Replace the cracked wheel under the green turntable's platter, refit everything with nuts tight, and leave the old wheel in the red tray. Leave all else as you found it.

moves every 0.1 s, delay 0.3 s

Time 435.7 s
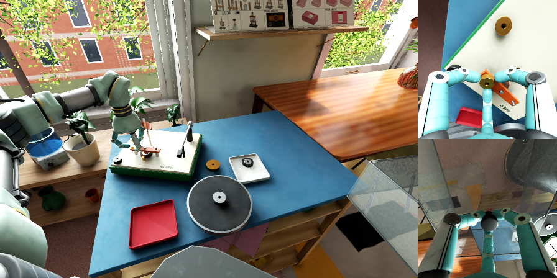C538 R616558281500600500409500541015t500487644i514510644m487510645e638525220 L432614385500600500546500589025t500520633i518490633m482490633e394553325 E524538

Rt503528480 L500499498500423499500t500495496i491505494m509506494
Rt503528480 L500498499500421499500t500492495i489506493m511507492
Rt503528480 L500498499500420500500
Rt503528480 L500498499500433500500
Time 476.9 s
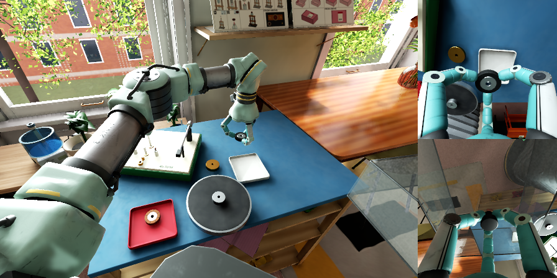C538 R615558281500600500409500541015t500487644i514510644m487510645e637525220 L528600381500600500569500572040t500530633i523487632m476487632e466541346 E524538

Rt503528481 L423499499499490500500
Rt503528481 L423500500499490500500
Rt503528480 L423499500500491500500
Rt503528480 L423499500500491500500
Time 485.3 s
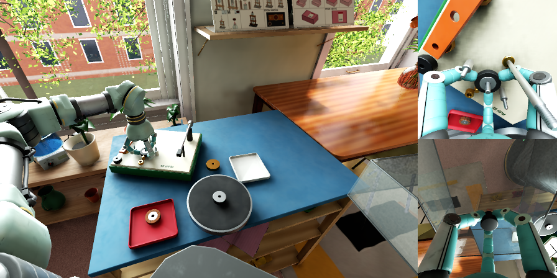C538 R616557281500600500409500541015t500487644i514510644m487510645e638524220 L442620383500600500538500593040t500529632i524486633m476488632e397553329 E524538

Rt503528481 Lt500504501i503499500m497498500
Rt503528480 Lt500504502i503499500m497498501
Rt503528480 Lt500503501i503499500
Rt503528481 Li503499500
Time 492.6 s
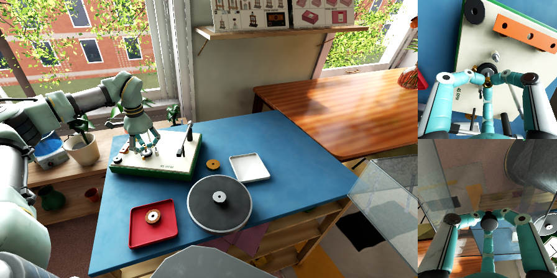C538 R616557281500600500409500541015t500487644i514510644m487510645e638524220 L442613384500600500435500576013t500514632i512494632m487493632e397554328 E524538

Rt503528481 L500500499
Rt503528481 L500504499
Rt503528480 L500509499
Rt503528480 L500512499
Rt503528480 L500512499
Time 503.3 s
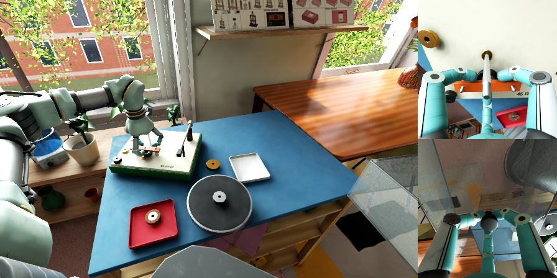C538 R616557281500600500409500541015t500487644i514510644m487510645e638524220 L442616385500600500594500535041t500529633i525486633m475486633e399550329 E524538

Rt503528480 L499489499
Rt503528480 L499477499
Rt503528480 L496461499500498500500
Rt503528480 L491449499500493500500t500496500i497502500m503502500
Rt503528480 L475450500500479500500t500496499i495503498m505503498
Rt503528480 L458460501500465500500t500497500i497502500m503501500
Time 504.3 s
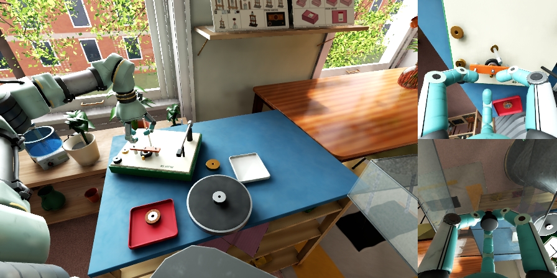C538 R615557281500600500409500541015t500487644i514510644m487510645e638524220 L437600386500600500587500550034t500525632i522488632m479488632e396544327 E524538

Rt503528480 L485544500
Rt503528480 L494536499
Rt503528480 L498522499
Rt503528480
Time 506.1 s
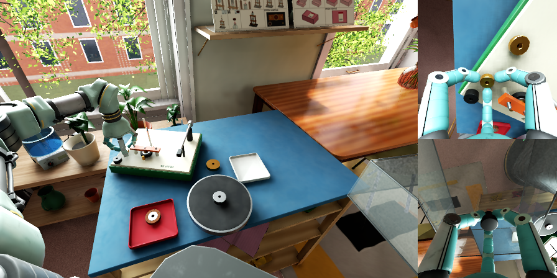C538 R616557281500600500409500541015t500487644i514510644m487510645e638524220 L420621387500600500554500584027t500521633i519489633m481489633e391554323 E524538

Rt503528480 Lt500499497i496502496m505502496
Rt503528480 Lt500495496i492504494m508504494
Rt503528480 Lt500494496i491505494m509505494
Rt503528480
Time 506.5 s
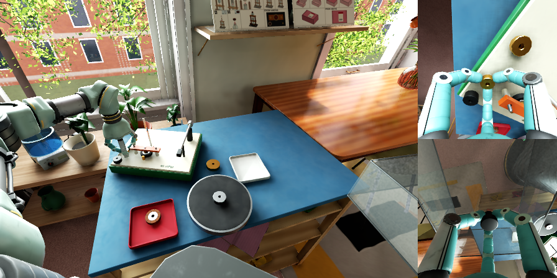C538 R616557281500600500409500541015t500487644i514510644m487510645e638524220 L420621387501600500554500584022t500519633i516491634m483491634e391553323 E524538

Rt503528480 Li492504495
Rt503528480
Rt503528480 L500494499
Rt503528480 L501488499500502500500
Rt503528480 L506477498500509500500
Rt503528480 L513466496501519500500
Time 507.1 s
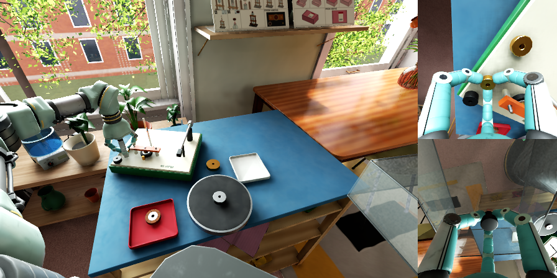C538 R616557281500600500409500541015t500487644i514510644m487510645e638524220 L420622387501600500554500584020t500519632i515492632m484491632e391553323 E524538

Rt503528480 L523455495501531500500
Rt503528480 L529450494501539500500
Rt503528480 L528459494500537501500
Rt503528480 L521473494500530501500
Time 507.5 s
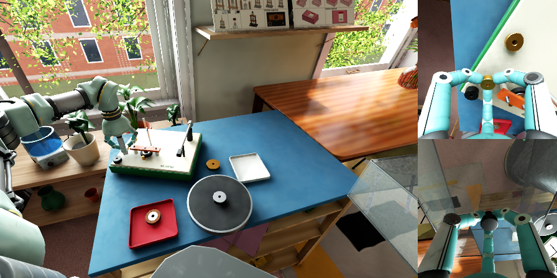C538 R616557281500600500409500541015t500487644i514510644m487510645e638524220 L422617387501600500559500581020t500519632i515492632m484491632e391551323 E524538

Rt503528480 L513486496
Rt503528480 L506494497500510500500
Rt503528480
Rt503528480 L500498499
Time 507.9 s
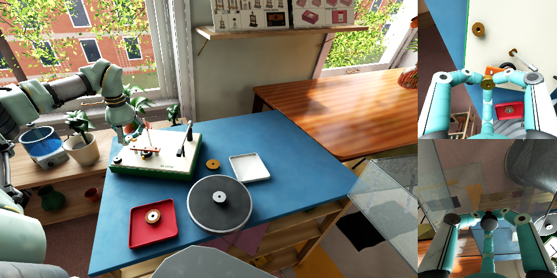C538 R616557281500600500409500541015t500487644i514510644m487510645e638524220 L430604385500600500585500553020t500519632i515492632m484491632e393546324 E524538

Rt503528480
Rt503528480
Rt503528480 L500500499
Rt503528480 L500507499
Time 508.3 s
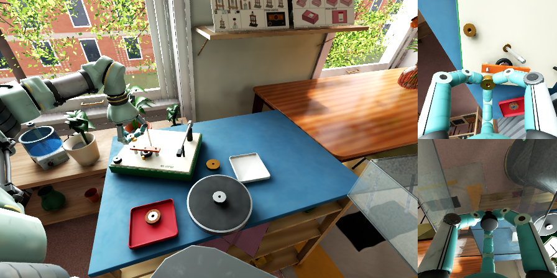C538 R616557281500600500409500541015t500487644i514510644m487510645e638524220 L431603385500600500589500546020t500519632i515492632m484491632e394545325 E524538

Rt503528480 L500514499
Rt503528480 L499520499
Rt503528480 L499521498
Rt503528480 L499517498
Rt503528480 L500513498
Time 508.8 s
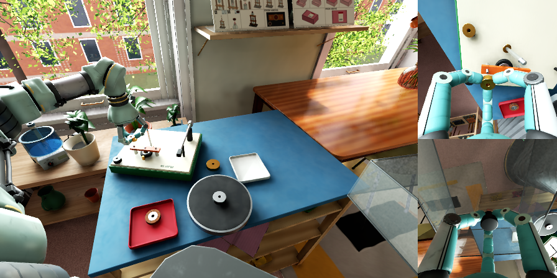C538 R616557281500600500409500541015t500487644i514510644m487510645e638524220 L431606385500600500589500546020t500519632i515492632m484491632e394547325 E524538

Rt503528480 L500508499
Rt503528480 L500507499
Rt503528480
Rt503528480i453476439 Lt500495498m508506495
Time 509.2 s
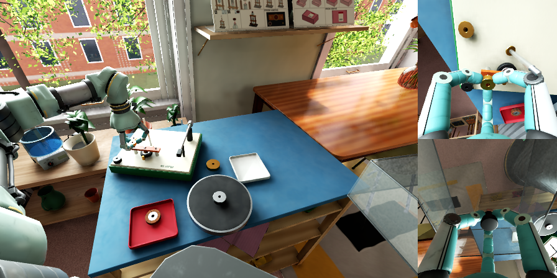C538 R616557281500600500409500541015t500487644i514510644m487510645e638524220 L431611385500600500589500546020t500519632i515492632m484491632e393548325 E524538

Rt503528480
Rt503528480
Rt503528480i453476438
Rt503528480
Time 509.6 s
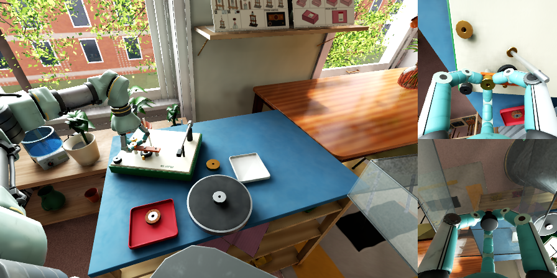C538 R616557281500600500409500541015t500487644i514510644m487510645e638524220 L431613385500600500589500546020t500519632i515492632m484491632e393549325 E524538

Rt503528480 L500499499500503500500i491504494m509506494
Rt503528480 L500499499500522500500t500494497i490504494
Rt503528480 L500499499500545500500m510506494
Rt503528480 L500499499500564500500
Rt503528480 L500499499500574500500
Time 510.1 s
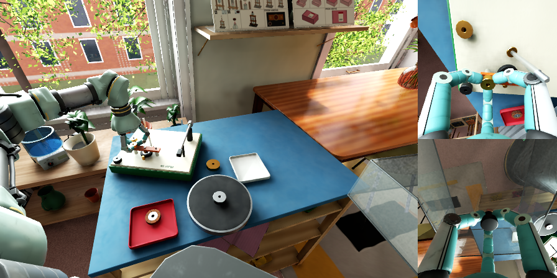C538 R616557281500600500409500541015t500487644i514510644m487510645e638524220 L431613385500600500589500545020t500519632i515492632m484492632e393549325 E524538

Rt503528480 L501499499500578500500
Rt503528480 L501499499500579500500e504492502
Rt503528480 L501499499500579500500
Rt503528480 L500499499501576500500t500496498i493504496m508505496
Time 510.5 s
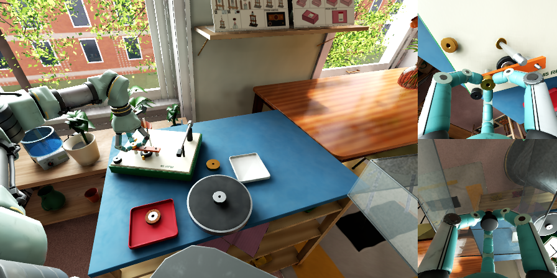C538 R616557281500600500409500541015t500487644i514510644m487510645e638524220 L431613385500600500599500484020t500519632i515491632m484492632e394548325 E524538

Rt503528480 L500499499501556500500t500498499i497502499m503502499
Rt503528480 L500499499500529500500t500501500i501500500m500499500
Rt503528480 L500499499500491500500t500502500i502499500m498499500
Rt503528480 L500499498500459500500t500503500i502498500m498499500
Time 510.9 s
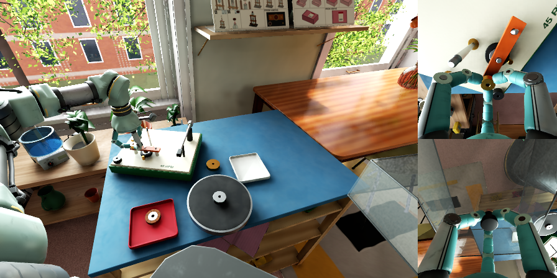C538 R616557281500600500409500541015t500487644i514510644m487510645e638524220 L432613385500600500564500423020t500519632i515491632m483492632e394546325 E524538

Rt503528480 L499499498500437500500
Rt503528480 L499498498500427500500
Rt503528480 L499497498500423500500m500500499
Rt503528480 L500497498500422500500i501500500
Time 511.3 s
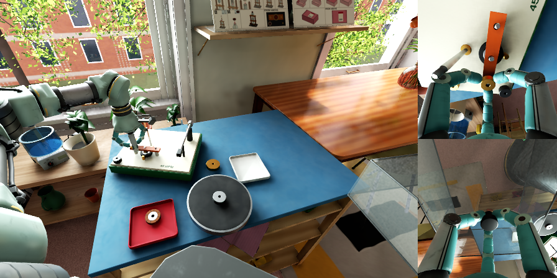C538 R616557281500600500409500541015t500487644i514510644m487510645e638524220 L432613385500600500561500421026t500521632i517490632m481491632e394547325 E524538

Rt503528480 L500497499500421500500i502500500m500499500
Rt503528480 L499498499500429500500t500496501i497502501m504500501
Rt503528480 L499498499500467500500t500495501m504501501
Rt503528480 L499499499500512500500t500495500i496503500m504502500e503496502
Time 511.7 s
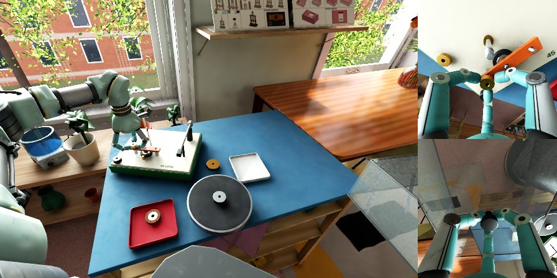C538 R616557281500600500409500541015t500487644i514510644m487510645e638524220 L432613385500600500599500488027t500522632i518489632m481491632e394548325 E524538

Rt503528480 L500498499500549500500t500500499i499501499m501500500
Rt503528480 L500499499501568500500t500497497i495503496m505502497
Rt503528480 L500499499501576500500t500494496i491505493m509505494
Rt503528480 L500498499501578500500t500492495i489507492m511506492
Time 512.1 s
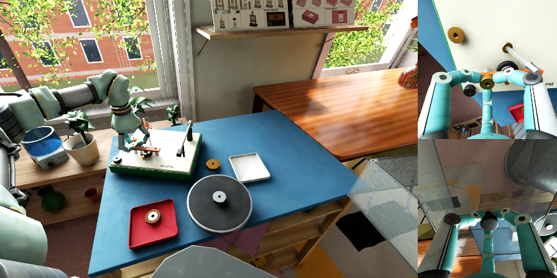C538 R616557281500600500409500541015t500487644i514510644m487510645e638524220 L432612385500600500598500520022t500519633i516491634m483491633e394548325 E524538

Rt503528480i454475438 L500498499500580500500t500493496i490506493
Rt503528480 L500497499500576500500t500495497i492505495m508504495
Rt503528480 L500497499500556500500t500498499i497501498m503501498
Rt503528480 L500497499500529500500t500501500i501500500m500499500
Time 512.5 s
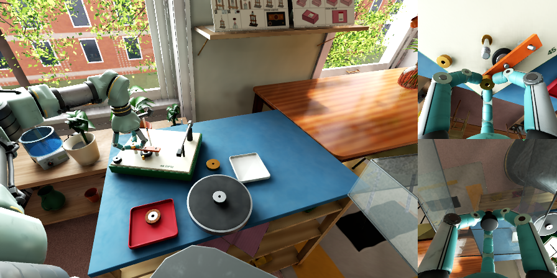C538 R616557281500600500409500541015t500487644i514510644m487510645e638524220 L432613385500600500589500455020t500518632i515491632m484492632e394547325 E524538

Rt503528480 L500498499500491500500t500502500i502499500m498499500
Rt503528480 L500498499500459500500t500503500i503499500m498498500
Rt503528480 L499498499500437500500
Rt503528480 L499499498500427500500t500501500
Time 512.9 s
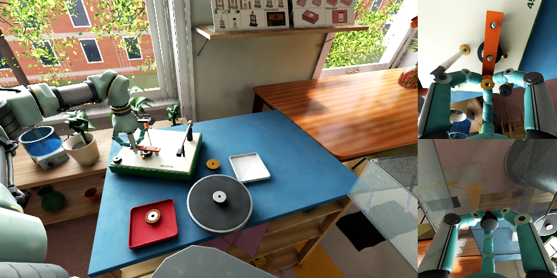C538 R616557281500600500409500541015t500487644i514510644m487510645e638524220 L432613385500600500544500410022t500519632i516490632m483491632e394546325 E524538

Rt503528480 L499499498500423500500i501499500
Rt503528480 L500499498500422500500m499499500e502502502
Rt503528480 L500499499500421500500t500501500
Rt503528480 L500498499500429500500t500496500i497502500m504502500
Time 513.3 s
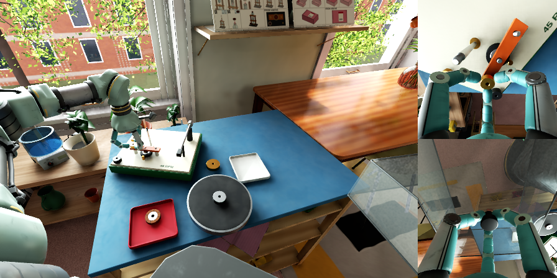C538 R616557281500600500409500541015t500487644i514510644m487510645e638524220 L432612385500600500581500442027t500522632i518490632m481490632e394547325 E524538

Rt503528480 L500498499500467500500t500495500i496502500
Rt503528480 L499499499500512500500i496502500m504502500
Rt503528480 L499499499500549500500t500499500i501500500m499500500
Rt503528480 L499499499500569500500t500499498i496503497m504502497
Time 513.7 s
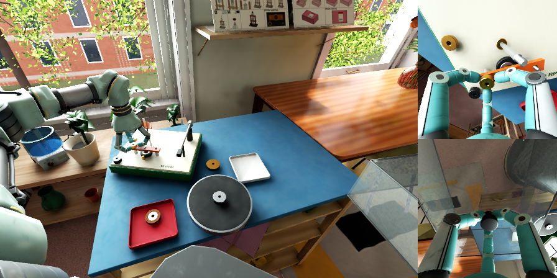C538 R616557281500600500409500541015t500487644i514510644m487510645e638524220 L432613385500600500598500518027t500521632i518489632m481489632e394548325 E524538

Rt503528480 L500499499500576500500t500496497i492505495m509504495
Rt503528480 L500499499500578499500t500493496i489507493m512506493
Rt503528480 L500498499500579499500
Rt503528480 L500498499501576500500
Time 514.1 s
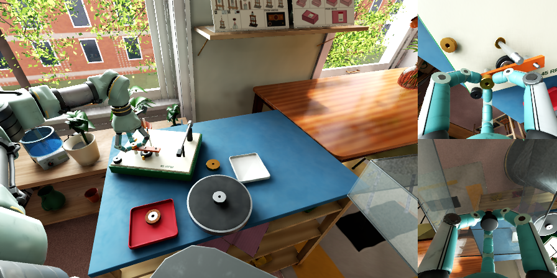C538 R616557281500600500409500541015t500487644i514510644m487510645e638524220 L431613385500600500599500483022t500518632i516491632m483491632e394548325 E524538

Rt503528480 L500498499501557500500
Rt503528480
Rt503528480 L500498499500515500500
Rt503528480 Lt500496498i494504496m507503496
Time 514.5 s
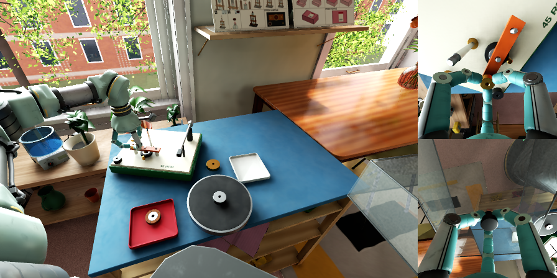C538 R616557281500600500409500541015t500487644i514510644m487510645e638524220 L431613385500600500556500417020t500518632i516491632m484491632e394547325 E524538

Rt503528480
Rt503528480
Rt503528480
Rt503528480 Lt500497498i495503497m506502497
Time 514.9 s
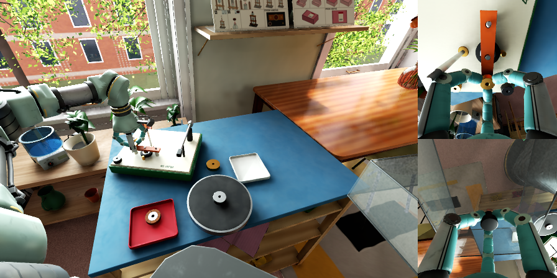C538 R616557281500600500409500541015t500487644i514510644m487510645e638524220 L431613385500600500539500408020t500518632i516491632m484491632e394546325 E524538

Rt503528480 L500498499500499500500t500499499i498501499m502501499
Rt503528480 L500498499500495500500t500501500i501500500m499500500
Rt503528480 L500498498500476500500t500502500i502499500m498499500
Rt503528480 L500498498500454500500t500503500i503498500m498499500
Rt503528480 L500499498500436500500i502499500e502501502
Rt503528480 L499499499500427500500
Rt503528480 L499499499500423500500i501499500m499499500
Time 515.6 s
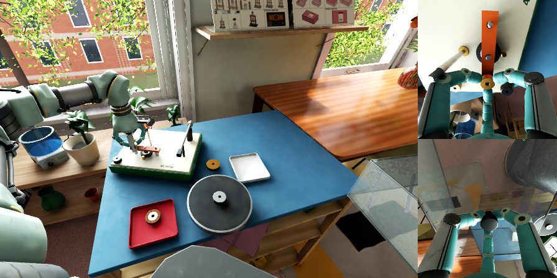C538 R616557281500600500409500541015t500487644i514510644m487510645e638524220 L431613385500600500544500410024t500520632i517491632m482491633e394546325 E524538

Rt503528480 L500498499500422500500
Rt503528480 L500499499500421500500
Rt503528480 L499499499500429500500t500496501i496502500m504502500
Rt503528480 L499499499500467500500t500495501
